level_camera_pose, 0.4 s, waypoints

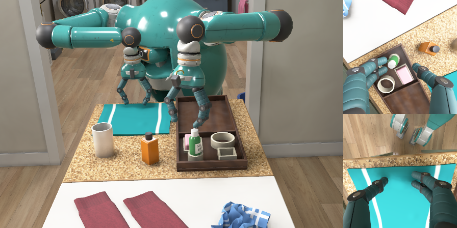R -156 569 1380, -1 100 0, 100 1 -2, 50, tips 0 -34 146, 12 33 147, -12 33 147. L 20 464 979, -8 98 -15, -86 1 51, 54, tips 0 36 145, 12 -35 147, -12 -35 146. Base. Camera 1398, -2 42 91, 100 4 0
R461642595499600500600501498050t500500500i500500500m500500500 L505616495492598485414501551054t500500500i500500500m500500500 B500500500

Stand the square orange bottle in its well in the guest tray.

L485615497497600496428501570057t500501500i500498500m500498500
